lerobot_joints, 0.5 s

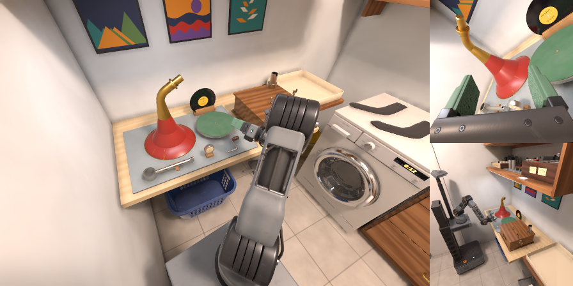R joints 55 40 109 103 84 70, 481 -290 201, 94 35 3, 29 -71 -64, 75. Torso joints 535. Base. Camera 9 124 714, 59 -36 -72, -52 -85 0
{"j1.pos": 55.4, "j2.pos": 39.9, "j3.pos": 109.2, "j4.pos": 102.9, "j5.pos": 84.4, "j6.pos": 69.7, "grip.pos": 80, "t1.pos": 534.9, "forward.pos": 0.0, "left.pos": 0.0, "turn_left.pos": 0.0}

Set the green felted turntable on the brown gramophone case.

{"j1.pos": 42.5, "j2.pos": 41.7, "j3.pos": 114.0, "j4.pos": 136.3, "j5.pos": 67.7, "j6.pos": 93.2, "grip.pos": 80, "t1.pos": 534.9, "forward.pos": 0.0, "left.pos": 0.0, "turn_left.pos": 0.0}
